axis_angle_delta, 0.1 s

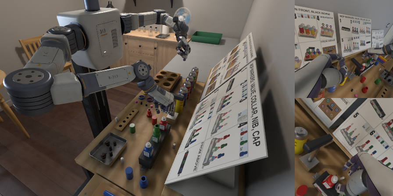R 520 -159 153, 3 1 -100, 96 26 3, 23, tips 15 21 125, 15 75 127, 6 43 82, -10 40 66, -21 39 59. L 455 154 284, -26 -72 -64, -94 34 0, 0, tips 33 -78 95, 28 -110 121, 5 -40 64, -9 -38 59, -22 -37 55. Base. Camera 684 -635 601, -37 71 -60, 89 46 -1

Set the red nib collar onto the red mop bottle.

right position: 0.0 0.0 0.0; gripper: 8.6; thumb: 0.0 -3.0 -0.2; index: 0.6 2.9 -0.2; middle: -0.1 4.9 4.2; ring: 0.0 0.0 0.0; little: 0.0 0.0 0.0
left position: 0.0 0.0 0.0; thumb: 0.0 0.0 0.0; index: 0.0 0.0 0.0; middle: 0.0 0.0 0.0; ring: 0.0 0.0 -0.1; little: 0.0 0.0 0.0
base: 0.0 0.0 0.0
